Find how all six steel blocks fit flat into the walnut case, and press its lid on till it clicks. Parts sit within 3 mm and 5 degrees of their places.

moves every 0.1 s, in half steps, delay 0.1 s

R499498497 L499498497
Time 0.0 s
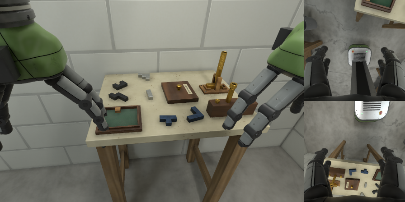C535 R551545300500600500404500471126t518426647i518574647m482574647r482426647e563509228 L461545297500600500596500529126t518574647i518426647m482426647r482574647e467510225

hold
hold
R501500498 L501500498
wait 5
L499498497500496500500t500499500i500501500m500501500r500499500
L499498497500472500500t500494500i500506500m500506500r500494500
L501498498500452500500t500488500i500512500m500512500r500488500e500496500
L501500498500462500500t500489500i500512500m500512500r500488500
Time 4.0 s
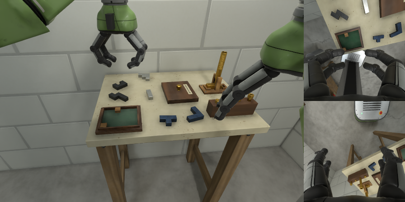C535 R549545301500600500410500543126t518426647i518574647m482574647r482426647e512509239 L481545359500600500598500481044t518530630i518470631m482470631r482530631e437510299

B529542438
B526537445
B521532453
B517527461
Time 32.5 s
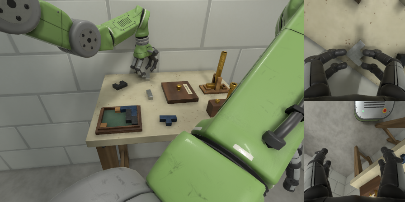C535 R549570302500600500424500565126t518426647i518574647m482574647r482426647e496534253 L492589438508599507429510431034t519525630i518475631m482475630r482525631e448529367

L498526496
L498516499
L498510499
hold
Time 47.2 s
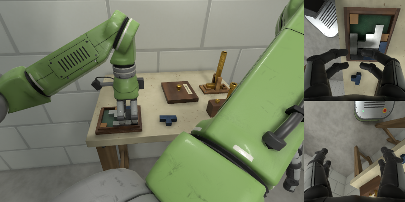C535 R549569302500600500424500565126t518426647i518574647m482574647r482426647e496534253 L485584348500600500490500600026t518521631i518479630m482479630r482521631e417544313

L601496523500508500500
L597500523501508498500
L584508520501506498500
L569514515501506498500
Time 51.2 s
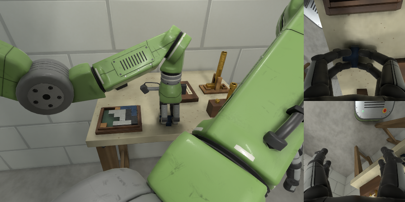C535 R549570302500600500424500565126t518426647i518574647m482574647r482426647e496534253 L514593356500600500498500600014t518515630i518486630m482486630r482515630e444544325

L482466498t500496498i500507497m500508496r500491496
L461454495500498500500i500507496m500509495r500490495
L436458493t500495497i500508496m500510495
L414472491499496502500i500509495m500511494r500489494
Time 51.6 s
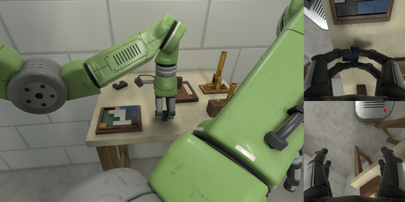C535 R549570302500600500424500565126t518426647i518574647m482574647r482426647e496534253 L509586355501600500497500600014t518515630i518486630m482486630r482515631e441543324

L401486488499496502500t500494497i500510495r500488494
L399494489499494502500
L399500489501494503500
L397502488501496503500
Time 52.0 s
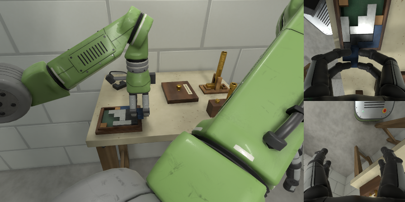C535 R549570302500600500424500565126t518426647i518574647m482574647r482426647e496534253 L488583353501600500494500600013t518515630i518486630m482486631r482515631e426543318

L403500489501496503500t500494496
L416502490499496502500e439490457
L437506491e456492465
L459512493501498503500e472498478
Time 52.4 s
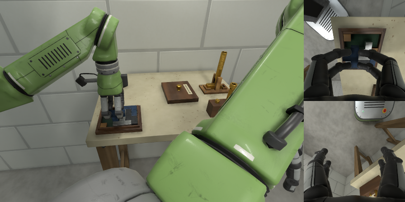C535 R549569302500600500424500565126t518426647i518574647m482574647r482426647e496534253 L469584351501600500491500600013t518515630i518486630m482486631r482515631e410543309

L479514496e484502488
hold
hold
hold
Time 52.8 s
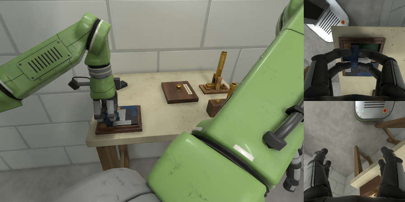C535 R549570302500600500424500565126t518426647i518574647m482574647r482426647e496534253 L466586350500600500490500600013t518515630i518486630m482486631r482515631e406543305

L498500499500498500500
L498502499
L498504499
hold
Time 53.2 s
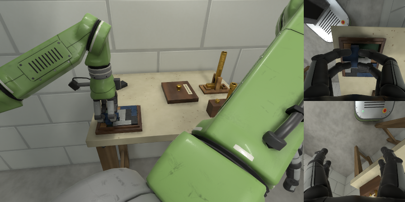C535 R549570302500600500424500565126t518426647i518574647m482574647r482426647e496534253 L465587350500600500489500599013t518515630i518486630m482486631r482515631e406543305

L498504499
L498506499
L498510499500498500500
L500510500
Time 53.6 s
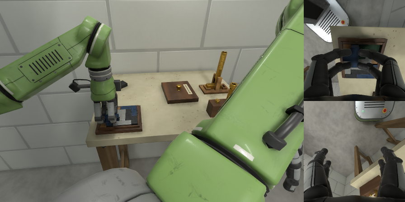C535 R549570302500600500424500565126t518426647i518574647m482574647r482426647e496534253 L465588350500600500489500599013t518515630i518486630m482486631r482515631e406543305

L501508498
L499506497
hold
L498500499
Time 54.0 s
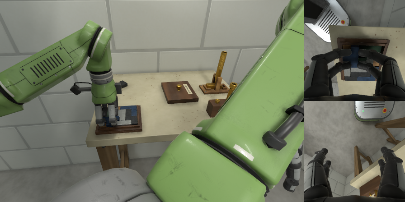C535 R549570302500600500424500565126t518426647i518574647m482574647r482426647e496534253 L466590350500600500489500599013t518515630i518486630m482486631r482515631e406544305

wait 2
Lt500495497i500507496m500509495r500491496
L498498499501498498500t500498499i500503499m500503499r500497499
Lt500501500i500499500m500499500r500501500
L498498499t500502500
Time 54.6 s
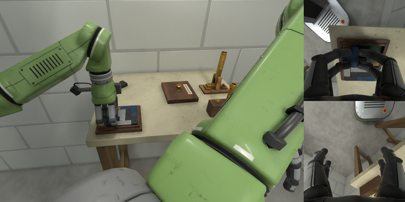C535 R549570302500600500424500565126t518426647i518574647m482574647r482426647e496534253 L466590350500600500488500599014t518515630i518486630m482486631r482515631e405545305

L499488502t500503500i500497500m500497500r500503500
L498476511500498500500t500506500i500493500m500493500r500507500
L498470534500490500500t500511501i500488500m500488500r500512500
L498472560499482502500t500513501i500486500m500486500r500513500
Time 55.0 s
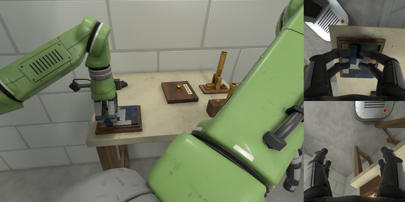C535 R549570302500600500424500565126t518426647i518574647m482574647r482426647e496534253 L465587352501600500486500599023t518520630i518481630m482481631r482519631e406544305

L497480585499476502500
L494490600500470500500
L494496605501468498500
L494498605502468501500
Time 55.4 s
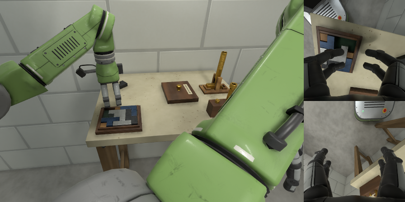C535 R549570302500600500424500565126t518426647i518574647m482574647r482426647e496534253 L465584371501600499467501595046t518531631i518469630m482469631r482530631e416542313

L494498605502468501500t500500499
L495498606502470501500
L495502606503470499500
L495504603503470499500
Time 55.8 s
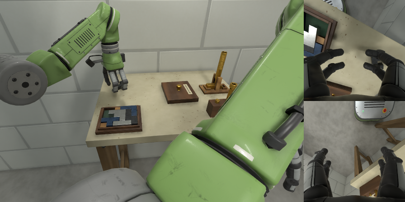C535 R549570302500600500424500565126t518426647i518574647m482574647r482426647e496534253 L464584394500600499447501585047t518531630i518469630m482469631r482531631e425541328

L496510589503472499500
L495516572504476500500
L497520550504484500500
L499518528503492499500
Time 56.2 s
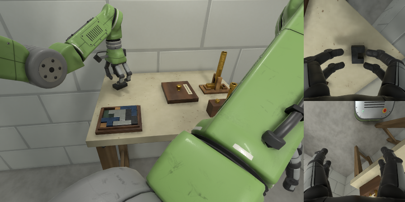C535 R549570302500600500424500565126t518426647i518574647m482574647r482426647e496534253 L463587412500600499432501573047t518531630i518469630m482469631r482531631e430540343

L501510510
L499502502
L499500497
hold
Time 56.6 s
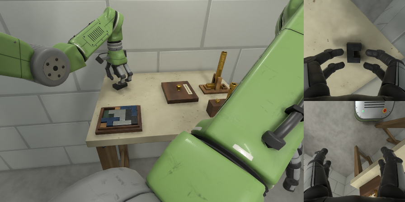C535 R549570302500600500424500565126t518426647i518574647m482574647r482426647e496534253 L463589415500600500430500572047t518531630i518469630m482469631r482531631e431541346

L501502498
L501512498500498500500
L500522496
L500524496
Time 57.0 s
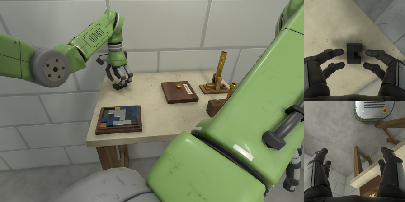C535 R549570302500600500424500565126t518426647i518574647m482574647r482426647e496534253 L463591414500600500430500571047t518531630i518469630m482469631r482531631e431541346

L499516497
L499508497
hold
hold
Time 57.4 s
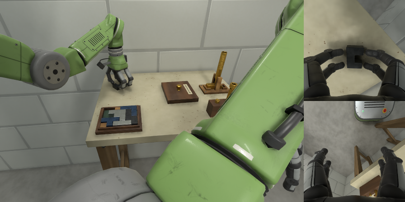C535 R549570302500600500424500565126t518426647i518574647m482574647r482426647e496534253 L463594414500600500430500571047t518531630i518469630m482469631r482531631e431543345

hold
Lt500496500i500505500m500505500r500495500
hold
Lt500495500i500505500m500505500r500495500
Lt500495500i500505500m500505500r500499500
Li500505500m500505500
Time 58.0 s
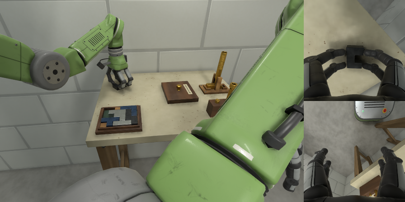C535 R549570302500600500424500565126t518426647i518574647m482574647r482426647e496534253 L463594414500600500430500571038t518528630i518473630m482473631r482527631e431543345

Lt500502500i500502500m500500499
Lt500499499i500504499m500504498r500494498
Lt500496498i500508497m500509496r500489496
Lt500493497i500511495m500512495r500486494
Lt500495498i500508496m500508497r500490496
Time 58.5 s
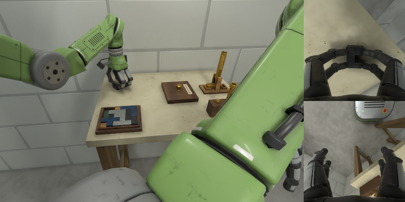C535 R549570302500600500424500565126t518426647i518574647m482574647r482426647e496534253 L463594414500600500430500571033t518526630i518477630m482476630r482525630e431542345

Lt500498499i500505498m500505499r500494498
L498500499t500497499r500493498
L498498499i500506497m500506498r500492497
hold
L498498499t500496498i500507497m500507497
L498496499i500508497m500508497r500491497
L499490497502502501500t500495498i500509496m500509496r500490496
L503478495502506501500i500510496m500510496r500489496
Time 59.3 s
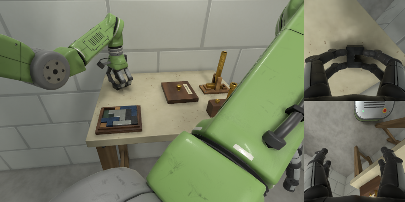C535 R549570302500600500424500565126t518426647i518574647m482574647r482426647e496534253 L463593414500600500430500571033t518525630i518477630m482476630r482525630e431542345

L512468484500516500500t500494498
L523462470498532499500
L531462458500546500500
L531470451500554500500i500510495
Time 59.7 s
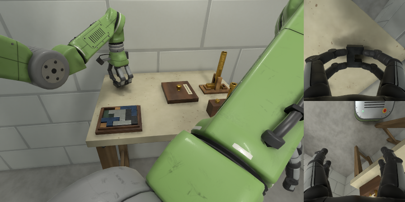C535 R549570302500600500424500565126t518426647i518574647m482574647r482426647e496534253 L466588411500600500439500579033t518525630i518477630m482476630r482525631e431541343

L526480448500558500500
L521488447500560500500
L516492448500562500500
L511496448497562501500
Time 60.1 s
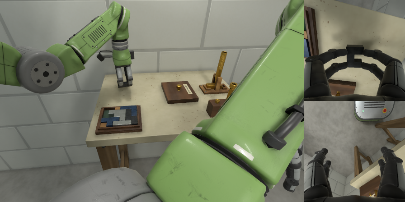C535 R549570302500600500424500565126t518426647i518574647m482574647r482426647e496534253 L471584400500600501477499597033t518525630i518477630m482476630r482524631e431540337

L508498449497560501500
L505498447500560500500
L501498446500560500500
L498498447498560499500
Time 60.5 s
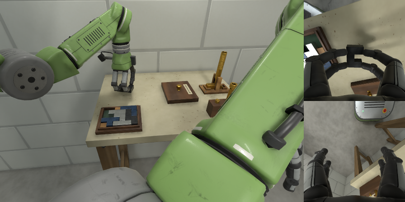C535 R549570302500600500424500565126t518426647i518574647m482574647r482426647e496534253 L473583389500600501523499597033t518525630i518477630m482476630r482524631e428539329

L494498449498560499500
L488500450500560500500
L485500448500560500500
L483498447499560502500
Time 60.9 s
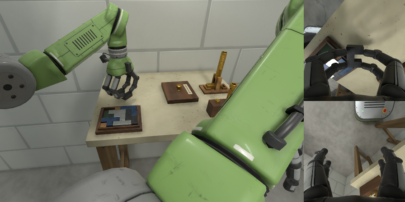C535 R549570302500600500424500565126t518426647i518574647m482574647r482426647e496534253 L472583379500600501563499577033t518525630i518477630m482476630r482524631e423539321

L478498449499560502500
L473500448498560499500
L469500452498556499500
L467502458500548500500
